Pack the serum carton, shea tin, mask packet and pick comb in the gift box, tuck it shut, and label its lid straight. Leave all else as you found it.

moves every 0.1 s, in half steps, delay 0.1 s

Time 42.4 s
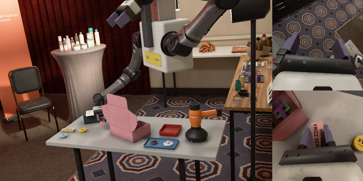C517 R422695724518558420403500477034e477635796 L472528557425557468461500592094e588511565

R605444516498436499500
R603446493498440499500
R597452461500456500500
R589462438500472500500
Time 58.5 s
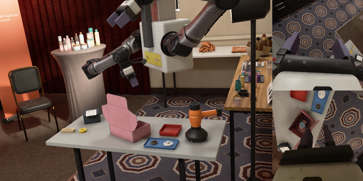C517 R484620653531595503509500400033e418603709 L472528557425557468461500592094e588511566

B501501491
B503503485
B504504479
B505505473
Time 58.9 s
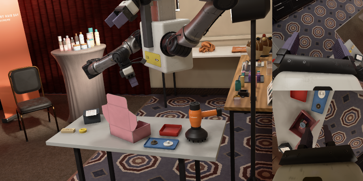C517 R483620654531595502507500400033e418603711 L469528557424557469463500593094e585511564

B506507467
B507509461
B509510455
B510511450
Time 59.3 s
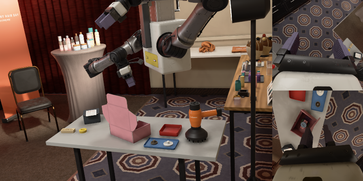C517 R480620655531595499498500400033e420603718 L456528560421557477471500596094e572511556

B510514445
B510516441
B511518436
B512521431
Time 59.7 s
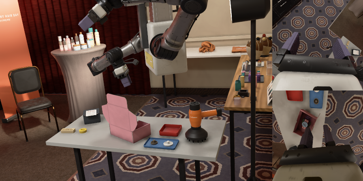C517 R474620657531595494482500402033e424603729 L436528567419557489487500599094e549511544

B512523428
B511526424
B510528421
B510530419
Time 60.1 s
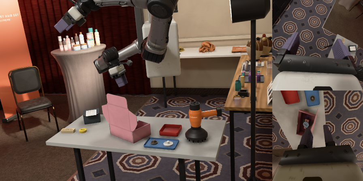C517 R467620659529595488462500408033e434603739 L411528579418557506508500600094e518511533

B508532417
B506534415
B504535413
B502536412
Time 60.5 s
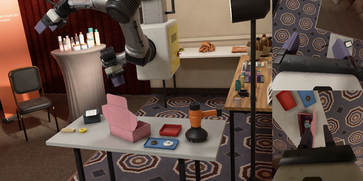C517 R462620661525595481441500420033e449603746 L389528596422557526532500595094e481511526

B500536411
B497536412
B495536412
B493535413
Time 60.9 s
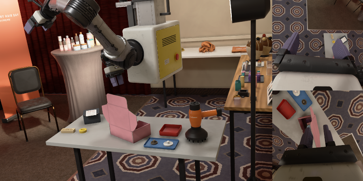C517 R460620661519595476422500437033e470603747 L373528618432557545555500584094e444511526

B491533414
B489532416
B488530419
B486527421
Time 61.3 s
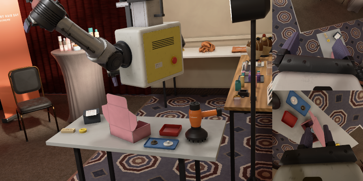C517 R463620660513595472409500459033e494603741 L367528640445557561574500567094e413511533

B486524424
B486522427
B486519432
B486517436
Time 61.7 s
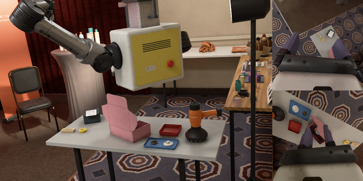C517 R467620658506595470402500481033e516603730 L369528660460557572587500549094e390511546

B487515440
B488513444
B489510450
B490508455
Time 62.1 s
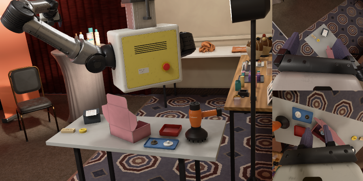C517 R472620656500595469400500498033e533603718 L377528676473557578595500532094e377511559

B491507461
B492506467
B494504473
B495503478
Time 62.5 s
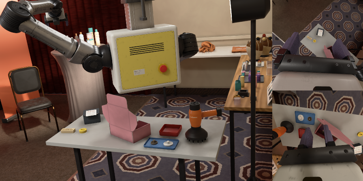C517 R477620654497595469401500510033e544603709 L384528685483557580598500521094e370511570

B497502484
B498502491
hold
hold
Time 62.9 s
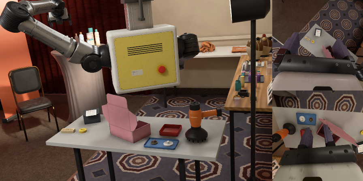C517 R479620654495595469401500515033e549603705 L388528689487557581599500516094e368511574

hold
hold
hold
hold
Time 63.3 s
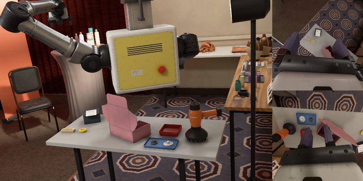C517 R479620654495595469401500515033e549603704 L388528689487557581599500516094e368511574

L494504499499498497500
L481512498498494495500
L467524496498490490500
L454536494496488485500e472540498
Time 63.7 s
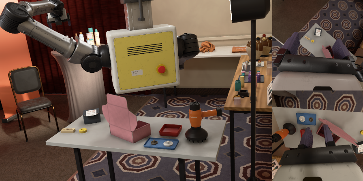C517 R479620654495595469401500515033e549603704 L385530689486558580598497519094e368512574

L443552494492484479500e462554500
L435568492489480475500e459564503
L434586491488478473500e456574504
L438604495486476469500e455582512
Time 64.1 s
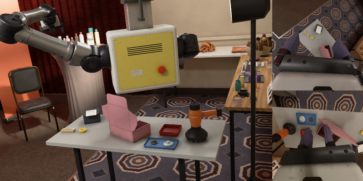C517 R479620653495595469401500515033e549603704 L373542687487565575594483531094e361522574

L447620500483476466500e456588519
L459636503478476466500e459594527
L478648505474480466500e461604537
L498656510470482466500e466608550
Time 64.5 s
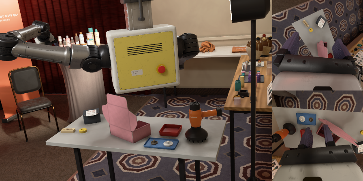C517 R479620653495595469401500515033e549603704 L363568687493577564581467549094e351541577

L519658516468486470500e471608562
L540656519465490475500e479604570
L557648520465494480500e486600577
L570640519464496483500e495592586
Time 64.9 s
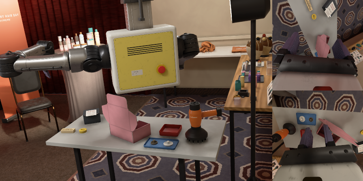C517 R479620653495595469401500515033e549603704 L368601690506590543568465564094e345563589

L582626518466500488500e505584588
L587608516468504494500e512572592
L588600510468506498500e518560590
L583582507471506504500e521546587
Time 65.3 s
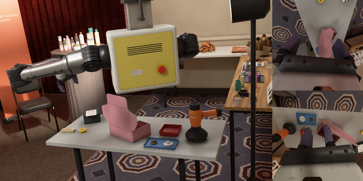C517 R479620654495595469401500515033e549603704 L385627694513597520566477571094e346581608

L574568506477508507500e524540577
L566556504481508509500e524530571
L557544500483508508500e523524559
L545532499488506508500e521516550
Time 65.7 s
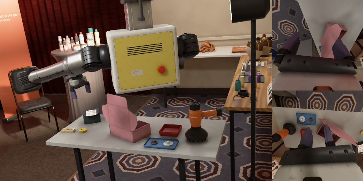C517 R479620653495595469401500515033e549603704 L401641695508600503571492570094e351590625

L533524500490506507500e514510535
L522514501495504506500
L511506501
hold
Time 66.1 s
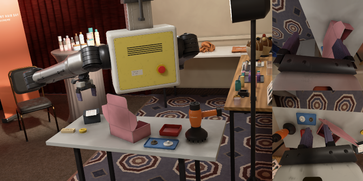C517 R479620654495595469401500515033e549603704 L407645695503600496573500568094e354592633

hold
hold
R502528505507484499500 L515510516498500499460
R503556512513466500500 L530520534498500499460
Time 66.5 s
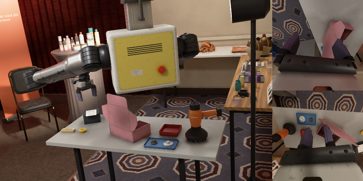C517 R479620654495595470401500514033e549603704 L407645695503600496573500568094e355593633

R504582520522446501500e497480507 L544528552500500500460
R504596524529430505500e494476508 L550530559
R503602517532424508500e491496500 L552528559
R504600502530424512500e490514493 L548528553500502500460
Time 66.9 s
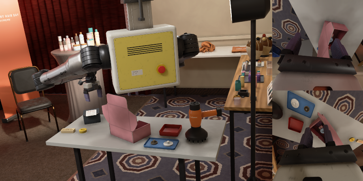C517 R480639658503599487404499472033e548601705 L417651706504600496573500568080e361598644

R502586490524436511500 L541526541500502500460
R500570485517450510500 L531526532501500498466
R497556488509470509500 L518528519
R498544495505486504500 L506532505
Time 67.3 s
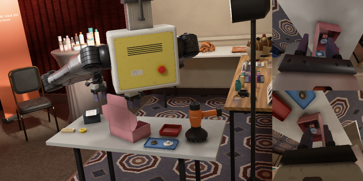C517 R480656656498600503425500434033e546605703 L425657715504600496574500568044e370603654

R500524500 L503520499
L500506500
hold
hold
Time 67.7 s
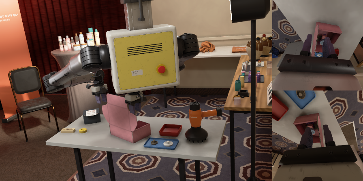C517 R480660655497600504427500432033e547608702 L425660715504600496574500568032e372605654

R498520499 L499520497
R496540500 L499540497
R498548499 L502550496
R500542500 L503544499
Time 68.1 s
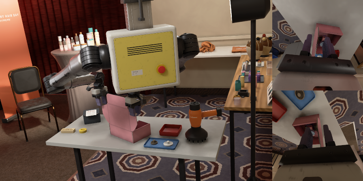C517 R479666655497600504427500432033e547610701 L425666714504600496574500567032e372606654

R499536502 L503534499
R499528502 L501528498
R497516501 L501516498
hold
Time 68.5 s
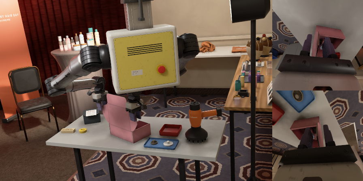C517 R479673656497600504427500432033e547614699 L426673714504600496574500568032e374610653

hold
R500500500500502500468 L498500499500500500468
hold
L500500500
hold
